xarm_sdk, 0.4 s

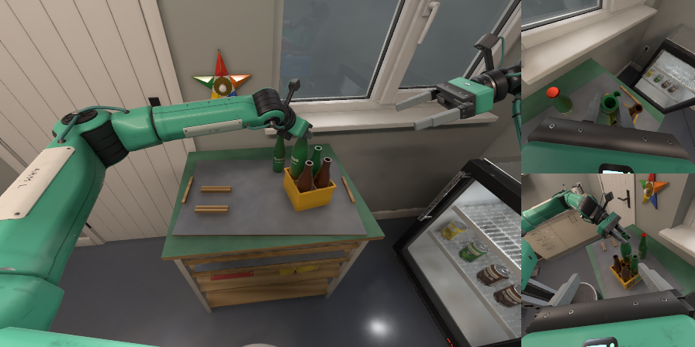R 627 -305 398, 3 87 -49, 99 -9 -11, 110. L 720 -78 277, 55 -55 -63, -70 -72 1, 27. Camera 139 6 626, 73 7 -68, 10 -100 0
right.set_servo_cartesian([626.5, -304.5, 397.9, -167.8, -60.1, 74.0])
right.set_gripper_position(850)
left.set_servo_cartesian([719.6, -77.9, 276.8, 178.8, -51.1, -43.2])
left.set_gripper_position(207)

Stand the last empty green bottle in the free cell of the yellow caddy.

right.set_servo_cartesian([626.4, -304.2, 398.1, -167.9, -60.0, 74.0])
left.set_servo_cartesian([719.1, -77.4, 214.8, 178.7, -51.1, -43.2])
left.set_gripper_position(0)
